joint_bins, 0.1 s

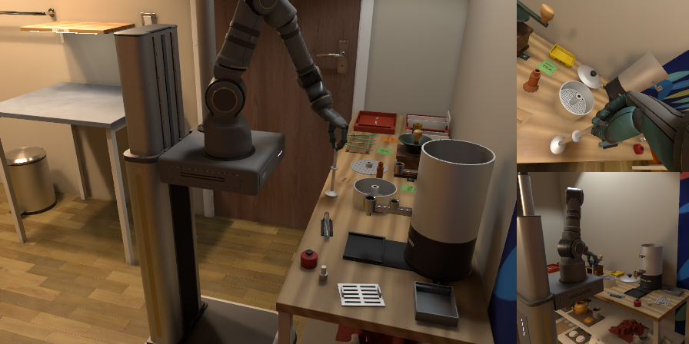R joints -17 13 36 136 -66 50 133, 333 179 171, 0 0 -100, 87 -49 0, 1, tips 13 32 104, 20 45 106, 5 48 106. Torso joints 578. Base. Camera 500 -1077 661, -28 86 -42, 95 31 -1

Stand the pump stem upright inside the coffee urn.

131 119 129 128 138 127 116 0 128 128 128 128 128 128 128 128 128 128 128 128 128
